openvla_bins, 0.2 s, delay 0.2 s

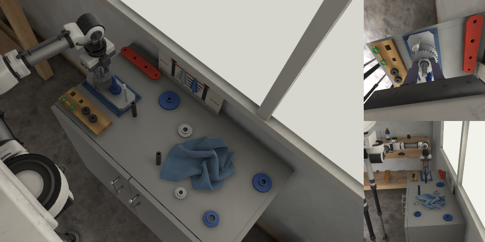R -281 -174 1158, -7 44 90, 67 -65 37, 31. Base. Camera 1081, 7 -44 -90

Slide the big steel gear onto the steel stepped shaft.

128 130 132 128 128 128 0 128 128 128
